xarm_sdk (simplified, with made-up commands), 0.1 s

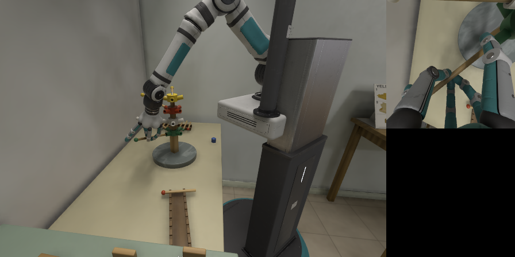R 347 472 179, 33 5 -94, -93 -14 -33, 6, tips 0 -10 146, 89 -29 145, 7 10 146, -6 9 145, -93 -31 144. Base. Camera -415 747 576, 75 -52 -41, -57 -82 0
arm.set_servo_cartesian([346.8, 471.8, 179.3, -160.6, 0.1, -81.3])
arm.set_gripper_position(34)
arm.move_thumb(0.0, -10.4, 145.7)
arm.move_index(88.6, -28.7, 145.5)
arm.move_middle(6.8, 9.6, 145.8)
arm.move_ring(-6.1, 9.5, 145.4)
arm.move_little(-93.5, -30.7, 143.6)
base.move(0.0, 0.0, 0.0)

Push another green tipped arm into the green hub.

arm.set_servo_cartesian([347.4, 468.6, 179.0, -160.6, -0.2, -81.4])
arm.set_gripper_position(104)
arm.move_thumb(0.0, 19.4, 120.6)
arm.move_index(88.6, -28.6, 145.6)
arm.move_middle(-6.4, -17.2, 123.8)
arm.move_ring(6.8, -14.4, 126.3)
arm.move_little(-93.1, -30.7, 143.8)
base.move(-0.1, 0.1, 0.0)
